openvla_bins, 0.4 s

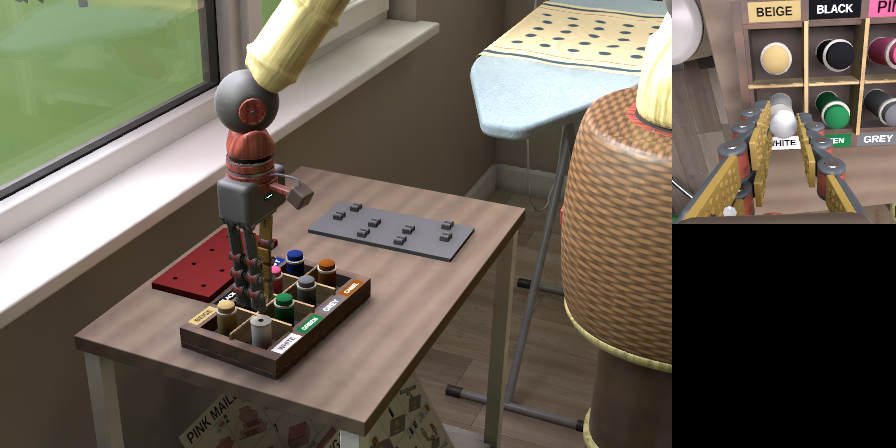R -109 92 1387, 2 89 45, 51 -39 76, 23. Camera 1541, -1 -90 -44

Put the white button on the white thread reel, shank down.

128 135 128 128 128 128 31
